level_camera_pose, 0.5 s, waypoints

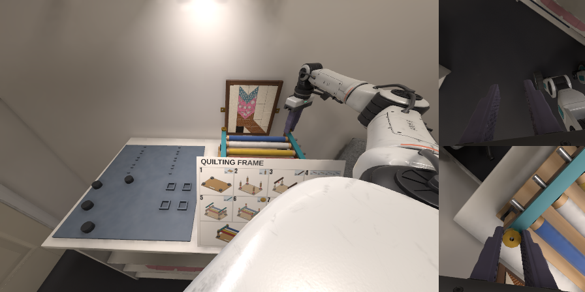R 343 400 602, 0 100 0, -85 0 -53, 27. L -433 358 -147, 0 100 0, 78 0 62, 37. Base. Head -43 40. Camera 560, 0 64 77, 100 0 0
R586600401500600500415500447027 L392589213500600500578500562037 B500500500 E500500

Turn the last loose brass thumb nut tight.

R586600401500600500410500457042
